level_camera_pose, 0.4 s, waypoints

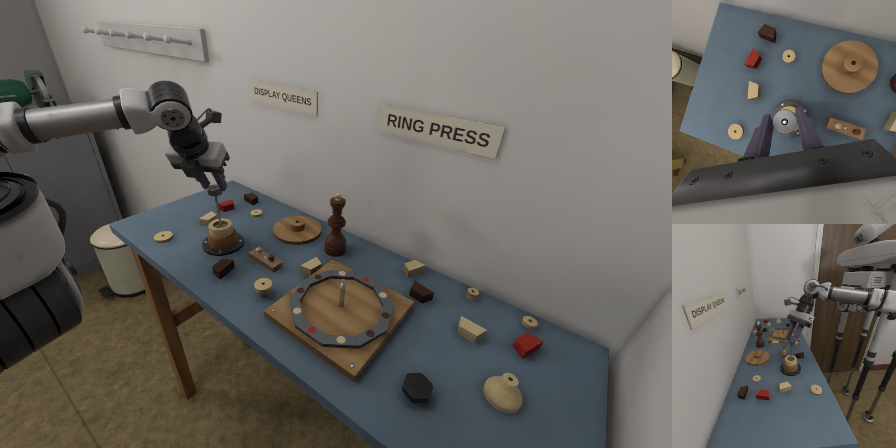R -273 326 694, 6 88 47, 99 0 -13, 33. Base. Camera 498, 2 52 85, 100 -5 0
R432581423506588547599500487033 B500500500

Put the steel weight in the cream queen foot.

R432595423506588547599500487023
